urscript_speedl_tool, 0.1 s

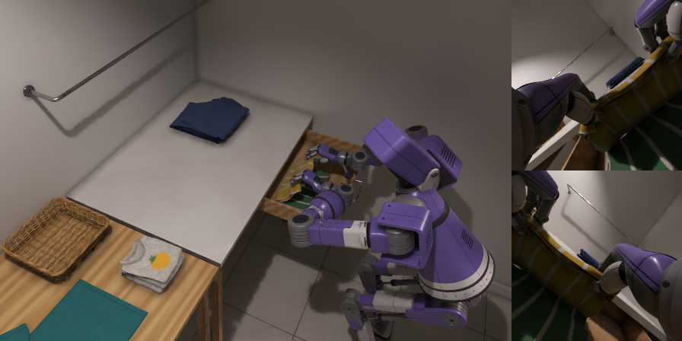R 306 1208 1361, -67 67 32, -66 -73 16, 0, tips 15 39 125, 20 54 127, 4 53 126, -12 47 122. L 234 1208 1211, -67 67 32, 54 74 -40, 0, tips 15 -38 125, 22 -51 126, 4 -51 127, -13 -47 122. Base. Camera 2032, 4 69 72, 100 -5 0

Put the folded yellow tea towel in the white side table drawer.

speedl(in_tool([-0.003, -0.004, -0.003, 0.05, -0.02, -0.02]), a=5) # right
rq_move(255) # right
set_thumb([0.000, 0.000, 0.000]) # right
set_index([0.000, 0.000, 0.000]) # right
set_middle([0.000, 0.000, 0.000]) # right
set_ring([0.000, 0.000, 0.000]) # right
speedl(in_tool([-0.001, 0.006, -0.005, -0.06, 0.00, 0.01]), a=5) # left
rq_move(255) # left
set_thumb([0.000, 0.000, 0.000]) # left
set_index([0.000, 0.000, 0.000]) # left
set_middle([0.000, 0.000, 0.000]) # left
set_ring([0.000, 0.000, 0.000]) # left
set_base([0.000, 0.000, 0.00])
